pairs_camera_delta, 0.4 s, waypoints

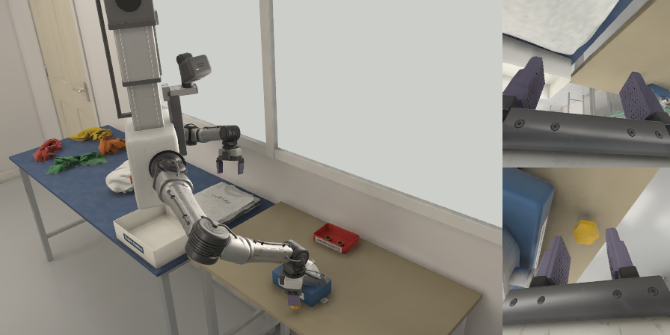R 145 430 1591, 6 89 45, -21 45 -87, 46. L -96 16 2185, 0 99 12, 91 5 -42, 94. Base. Camera 1173, -6 -89 -45

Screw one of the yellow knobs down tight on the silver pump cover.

R: position x=+2 y=+26 z=+13 rotation rx=+0.0 ry=+0.1 rz=+0.0 | L: position x=+0 y=+0 z=+0
